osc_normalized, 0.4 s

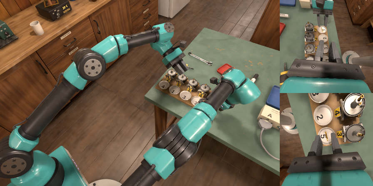R 836 -150 914, -10 49 -87, 98 20 0, 28. L 812 37 1026, 0 -87 -50, -100 0 0, 18. Camera 293 -331 1692, 33 50 -80, 75 -65 -9

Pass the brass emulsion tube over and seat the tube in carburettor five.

[-0.010, 0.027, -0.056, 0.002, 0.002, 0.004, 0.64, 0.000, 0.001, 0.000, 0.000, 0.000, 0.000, 0.62]
